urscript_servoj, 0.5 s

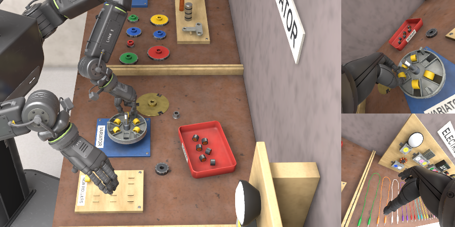R joints 141 54 -120 90 99 -71 32, 561 -308 342, 0 0 -100, 100 0 0, 81, tips 13 -10 103, 18 89 104, 3 90 105, -11 90 102, -24 88 86. L joints 127 27 -136 139 62 -73 137, 408 138 81, 0 0 -100, -91 -41 0, 4, tips 13 -27 104, 13 -50 105, 6 -38 53, -9 -36 47, -18 -35 42. Torso joints 634. Base. Camera 979 -905 1235, -27 66 -70, 92 39 1
servoj([2.4586, 0.9414, -2.0966, 1.5690, 1.7198, -1.2465, 0.5659]) # right
rq_move(0) # right
set_thumb([0.013, -0.010, 0.103]) # right
set_index([0.018, 0.089, 0.104]) # right
set_middle([0.003, 0.090, 0.105]) # right
set_ring([-0.011, 0.090, 0.102]) # right
set_little([-0.024, 0.088, 0.086]) # right
servoj([2.2189, 0.4793, -2.3763, 2.4264, 1.0797, -1.2715, 2.3894]) # left
rq_move(241) # left
set_thumb([0.013, -0.027, 0.104]) # left
set_index([0.013, -0.050, 0.105]) # left
set_middle([0.006, -0.038, 0.053]) # left
set_ring([-0.009, -0.036, 0.047]) # left
set_little([-0.018, -0.035, 0.042]) # left
set_torso([0.634])
set_base([0.000, 0.000, 0.0000])

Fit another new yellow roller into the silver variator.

servoj([2.1850, 0.4679, -2.3861, 2.4155, 1.0465, -1.2744, 2.4101]) # left
rq_move(255) # left
set_thumb([0.015, -0.038, 0.101]) # left
set_index([0.016, -0.038, 0.101]) # left
set_ring([-0.009, -0.036, 0.046]) # left
